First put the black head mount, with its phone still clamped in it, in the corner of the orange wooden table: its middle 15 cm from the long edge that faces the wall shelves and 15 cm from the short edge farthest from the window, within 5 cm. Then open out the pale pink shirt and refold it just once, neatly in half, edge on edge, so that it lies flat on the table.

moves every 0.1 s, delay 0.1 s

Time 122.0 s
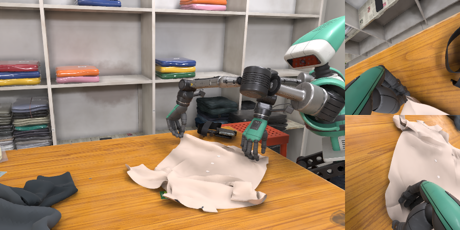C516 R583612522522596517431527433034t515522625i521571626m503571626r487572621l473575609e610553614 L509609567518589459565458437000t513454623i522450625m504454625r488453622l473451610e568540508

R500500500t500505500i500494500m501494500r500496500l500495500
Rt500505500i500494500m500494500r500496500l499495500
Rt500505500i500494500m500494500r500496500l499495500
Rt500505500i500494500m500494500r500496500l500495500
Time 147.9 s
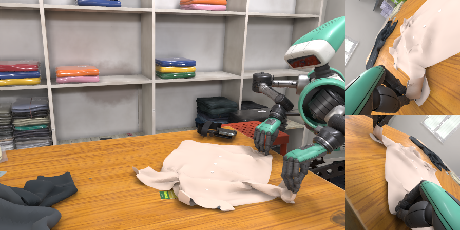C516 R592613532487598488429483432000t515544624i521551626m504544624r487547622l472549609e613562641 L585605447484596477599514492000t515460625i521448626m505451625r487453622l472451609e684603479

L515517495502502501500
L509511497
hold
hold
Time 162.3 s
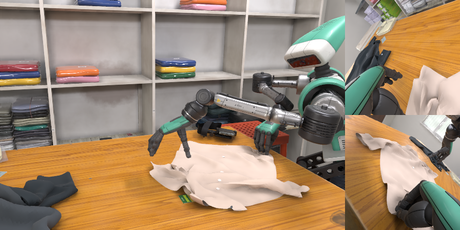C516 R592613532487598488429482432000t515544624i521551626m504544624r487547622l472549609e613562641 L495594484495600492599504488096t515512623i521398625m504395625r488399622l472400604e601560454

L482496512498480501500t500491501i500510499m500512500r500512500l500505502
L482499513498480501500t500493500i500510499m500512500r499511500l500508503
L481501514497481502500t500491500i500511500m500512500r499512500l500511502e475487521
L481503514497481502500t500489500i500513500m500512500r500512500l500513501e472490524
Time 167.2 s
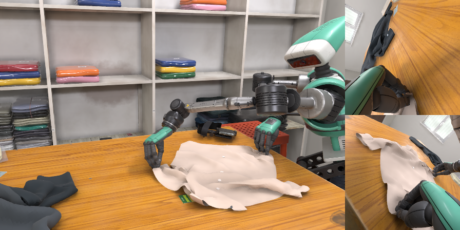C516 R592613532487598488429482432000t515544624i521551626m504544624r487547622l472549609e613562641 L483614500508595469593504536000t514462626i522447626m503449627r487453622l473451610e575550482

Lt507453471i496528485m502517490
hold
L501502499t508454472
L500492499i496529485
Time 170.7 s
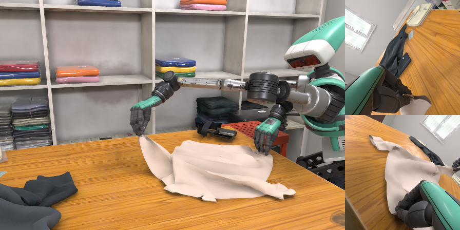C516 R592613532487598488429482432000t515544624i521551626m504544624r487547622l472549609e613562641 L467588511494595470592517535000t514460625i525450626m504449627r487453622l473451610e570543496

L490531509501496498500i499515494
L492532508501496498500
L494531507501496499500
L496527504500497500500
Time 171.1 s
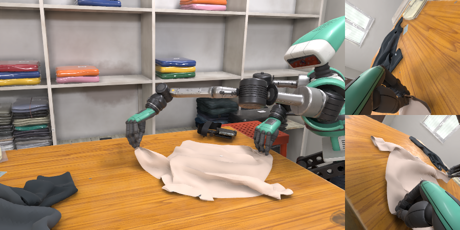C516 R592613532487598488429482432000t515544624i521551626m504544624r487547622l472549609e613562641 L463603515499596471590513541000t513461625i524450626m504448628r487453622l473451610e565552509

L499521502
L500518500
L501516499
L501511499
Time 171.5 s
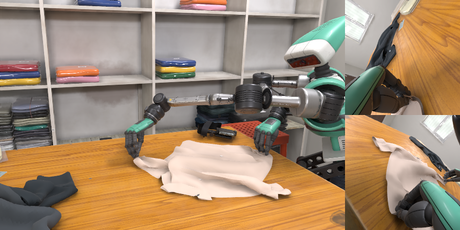C516 R592613532487598488429482432000t515544624i521551626m504544624r487547622l472549609e613562641 L462612516500596470589514543000t513461625i524451625m504448628r487453622l473451610e565557512

hold
Lt505473489i495514494
Lt506469486i495516493m500514493
L500502500t506465483i494518492m501515492
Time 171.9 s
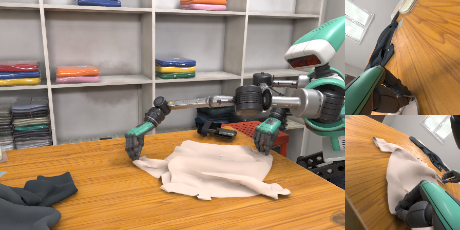C516 R592613532487598488429482432000t515544624i521551626m504544624r487547622l472549609e613562641 L463613516499595470589514543000t513461625i525452625m504448628r487453622l473451610e565557512

Lt507461479i494519490m502515491
Lt509458476i496523488m504516491
L500500500t510456474i496524487m504516490
Lm501518490
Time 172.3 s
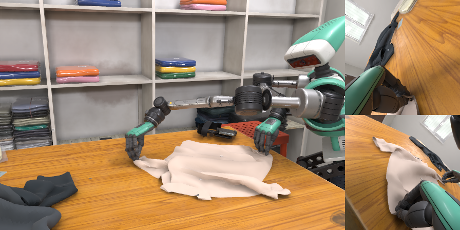C516 R592613532487598488429482432000t515544624i521551626m504544624r487547622l472549609e613562641 L463613516500595470589514543000t512459625i522450626m505447628r487453622l473451610e565557512

hold
hold
Lm504518490
L500500500
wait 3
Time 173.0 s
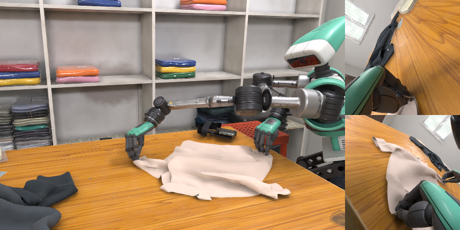C516 R592613532487598488429482432000t515544624i521551626m504544624r487547622l472549609e613562641 L463613516500596470589514543000t511459624i522450626m502447628r487453622l473451610e565557512

hold
Lt509465481i497519491m503513492r500496500l499497500
Lt506488494i499500499m502498496r500489501l498490501
Lt504513500i500483500m501485497r499480500l499479500
L500500500t504520500i499479499m500486498r500479500
Lt505523501i499479499m500485499r500486499l501490499
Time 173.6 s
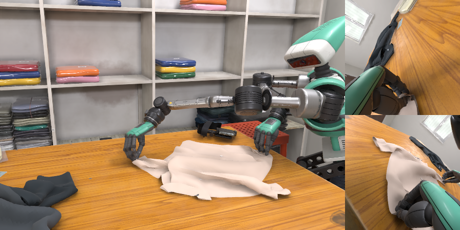C516 R592613532487598488429482432000t515544624i521551626m504544624r487547622l472549609e613562641 L463614516500596470589514543016t514467624i522437625m504435625r487435622l471433610e565557512

Lt503517500i499490500m500493500l501493499
Lt502511500i500498501
L500500500i500502500
L499488500500501500500t501504500
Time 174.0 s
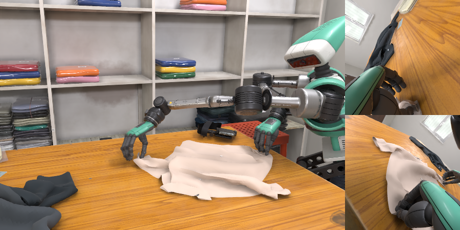C516 R592613532487598488429482432000t515544624i521551626m504544624r487547622l472549609e613562641 L463613516500596470589514543040t516482624i521427626m504428625r487428621l472426609e565557512

R501500500 L497472500500502500500t501505500i500498500m500498500r500497500l500497500
R502499500 L504463493501506499500t500507500i500492500m500492500r500491500l500492500
R503499501 L515467484502511498500t499508500i500486500m500487500r500486500l500487500
L527473474503515498500t499510501i500484500m500483500r500484500l500487500
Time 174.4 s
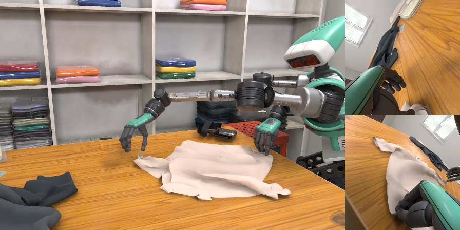C516 R592613532487598488429482432000t515544624i521551626m504544624r487547622l472549609e613562641 L464602513498596471593512535055t516490624i521421625m504420625r487420622l472418609e567549503

R502500500 L535479468504517497500t499513501i500483500m500483500r500483500l500487498
R502500500 L541484465505518496500
R502499500 L542487465505519496500t500505500l500494498
R502499500 L543490466505519497500
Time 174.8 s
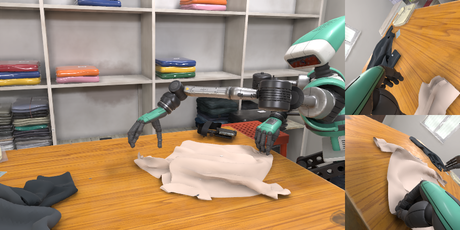C516 R593613532487598488429482432000t515544624i521551626m504544624r487547622l472549609e613562641 L479594500496597478599507512084t515503625i521404625m504404625r487403622l473405607e581546474

R502499501 L543494466504519496500
R502500501 L545500466504519496500
R502500501 L546505467503519496500
L547510468502518496500
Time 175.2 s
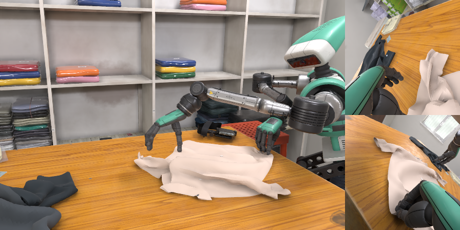C516 R594613533487598488429482432000t515544624i521551626m504544624r487547622l472549609e613562641 L496593487494598484599504486084t515503625i521404625m504404625r487403622l472403606e599558455

R502499501 L547514470501518496500e543539480
R502499501 L545517471501518496500e542535486
R502499501 L543519472501518496500e539531491
R502499500 L535520478501514497500e532525495
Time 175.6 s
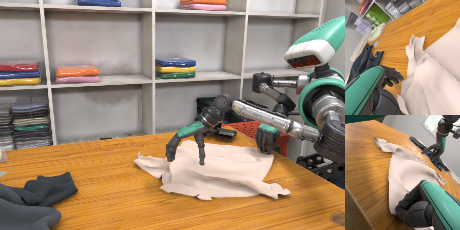C516 R594612533487598488429482432000t515544624i521551626m504544624r487547622l472549609e613562641 L512598476494599486594501465084t515503625i521404625m504404625r487403622l472403606e612570449

R502500500 L523521485501509498500
R502500500 L512522492
R502499501 L505522497500501499500
L502523499
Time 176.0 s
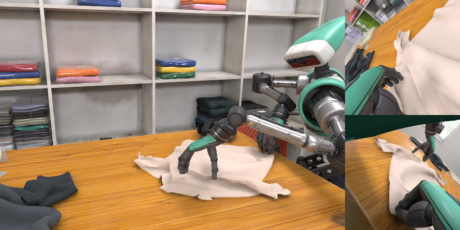C516 R595612533487598488429482432000t515544624i521551626m504544624r487547622l472549609e613562641 L520608471494599488589499454084t515503625i521404625m504404625r487403622l472403606e623579448

R502499501 L501523499
L501518499
L501510500
hold
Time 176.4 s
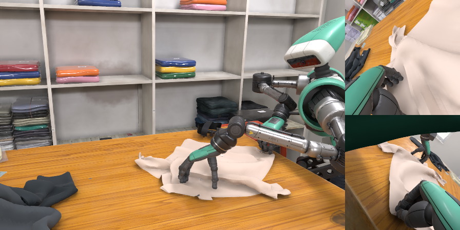C516 R596612533487598488429482432000t515544624i521551626m504544624r487547622l472549609e613562641 L520614471493599488589501455084t515503625i520403625m504404625r487403622l472403606e625580448

hold
Li501501500
hold
Lt500500499
Li502501501
hold
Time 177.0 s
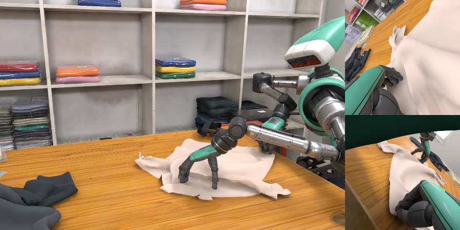C516 R596612533487598488429482432000t515544624i521551626m504544624r487547622l472549609e613562642 L520614471493599488589501455084t515503624i520403625m504404625r487403622l472403606e625580448

hold
L500505499
L498505494t500500501
L497505488i502501500
L496505484
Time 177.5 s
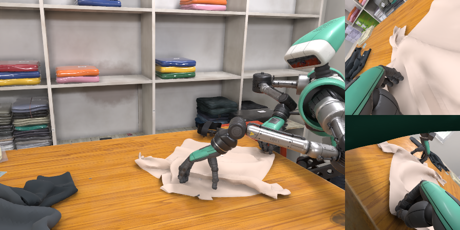C516 R596612533487598488429482432000t515544624i521551626m504544624r487547622l472549609e613562642 L520614469493599488589501454085t515503624i523402625m504403625r487403622l472403606e625580448

R499500499 L495505482
L495505482i499503501
R499500499 L496505482i498504501
L496505483r500502500l500499500
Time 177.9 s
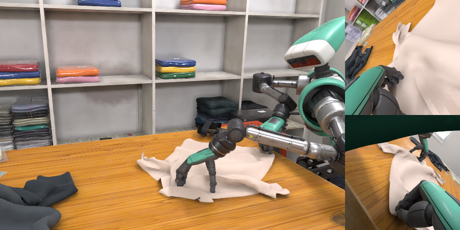C516 R596612533487598488429482432000t515544624i521551626m504544624r487547622l472549609e613562641 L517614463493599488589501454086t515503625i523401625m504403625r487403622l472403606e623580448

L496505483t500495501i498506501m500502500r500506500l500504502
L495505483499500498500t500489501i499508501m500503500l500505502
L496506483t500486501i499509501m500504500
L497506488l500502501
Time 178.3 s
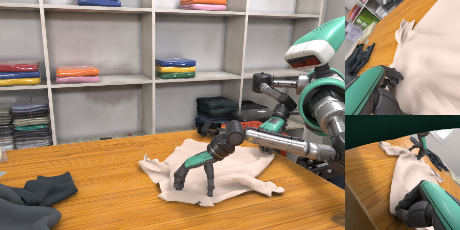C516 R596612533487598488429482432000t515544624i521551626m504544624r487547622l472549609e613562641 L515613457493599488589501454075t517495626i522404625m504406625r487409622l472407608e621579448

Lt499496500m500502500r500502500l500502501
L500506497t498500499r500503500l500503501
Lt498502499i500504500
Lt498503499m500501500r500503500l500502500
Lt499502500i500505500m500502500r500503500l500502500
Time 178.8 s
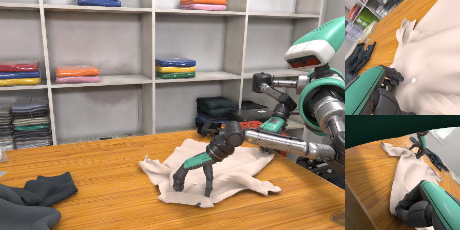C516 R596612533487598488429482432000t515544624i521551626m504544624r487547622l472549609e613562641 L515613456493599488589501454072t516494625i522406625m504408625r487411622l472410609e621579448

Lr500503500l500502500
hold
Lt499501500
L502499498i499504500
L503483500
L507467501499499498500t500493500i500506501m500502500
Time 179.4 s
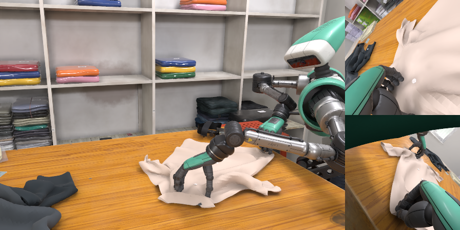C516 R595612533487598488429482432000t515544624i521551626m504544624r487547622l472549609e613562641 L515613456493599488589500454072t516495625i521408625m504409625r487415622l473413609e621579448

L519458499498499498500t501477498i500512500m500507499
L532461494497498497500t502461493i500521499m500512499r500501500l500501500e513502498
L542467490496497496500t499503499i500499499m500501500l500502500
L532480492t499511501i500498500m500502501r500507500l500507500
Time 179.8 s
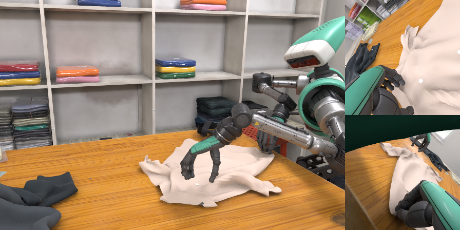C516 R595612533487598488429482432000t515544624i521551626m504544624r487547622l472549609e613562642 L524598454497599485590496456031t516468622i521426625m504418624r487415622l473413609e625580448

L516492496498499498500t499511502i500500501m500506500r500512500l500511500
Lt500498500i500505500m500512500l500506500
Lt500496500i500505500m500505500r500505500l500505500
Li500504500m500504500r500502500
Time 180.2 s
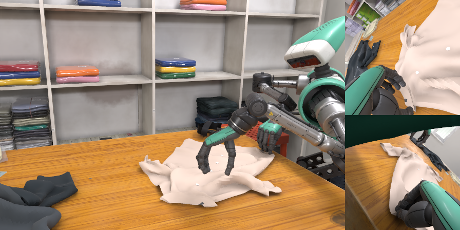C516 R595612533487598488429482432000t515544624i521551626m504544624r487547622l472549609e613562642 L531594452499598482590493458041t515480624i521424625m504425625r487426622l473423609e627581448

Lt501486497i500509499m500503499
Lt502471491i500516496m500508498
L505499500t500499500i500502500m500501500
L518497498499500499500t499513503i500494501
